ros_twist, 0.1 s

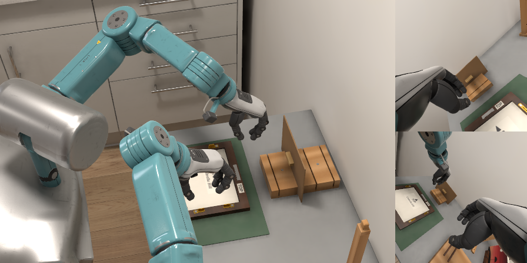R 445 -86 267, 0 0 -100, 98 19 0, 41, tips 15 19 124, 21 75 125, 4 75 125. L 599 120 164, -5 0 -100, -100 7 5, 14, tips 16 -33 124, 21 -61 125, 4 -62 125. Base. Camera 306 -767 1176, 13 67 -73, 97 -24 -4

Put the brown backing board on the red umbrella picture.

right_twist: {linear: {x: 0.000, y: 0.000, z: 0.000}, angular: {x: 0.00, y: 0.00, z: 0.00}}
right_gripper: {position: 0.041}
right_thumb: {thumb_x: 0.000, thumb_y: 0.000, thumb_z: 0.000}
right_index: {index_x: 0.000, index_y: 0.000, index_z: 0.000}
right_middle: {middle_x: 0.000, middle_y: 0.000, middle_z: 0.000}
left_twist: {linear: {x: 0.203, y: -0.040, z: -0.003}, angular: {x: -0.03, y: -0.51, z: 0.00}}
left_gripper: {position: 0.009}
left_thumb: {thumb_x: 0.001, thumb_y: -0.048, thumb_z: -0.011}
left_index: {index_x: -0.003, index_y: 0.025, index_z: -0.010}
left_middle: {middle_x: -0.003, middle_y: 0.015, middle_z: 0.000}
cmd_vel: {linear: {x: 0.000, y: 0.000}, angular: {z: 0.00}}
